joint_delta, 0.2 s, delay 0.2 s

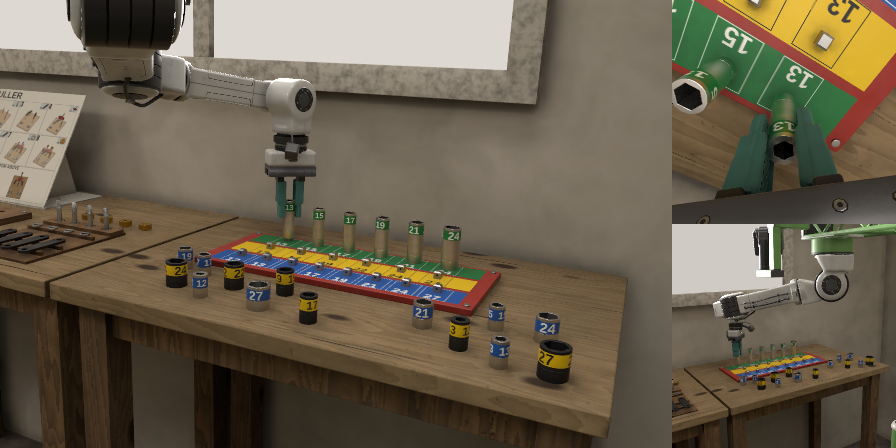R joints -47 77 93 66 -80 -82 -61, 898 104 63, -1 0 -100, -65 76 0, 23. Torso joints 482. Base. Camera -248 -522 356, 88 40 -24, 42 -91 4

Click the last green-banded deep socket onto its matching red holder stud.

R502489503491507509505477 B500500500
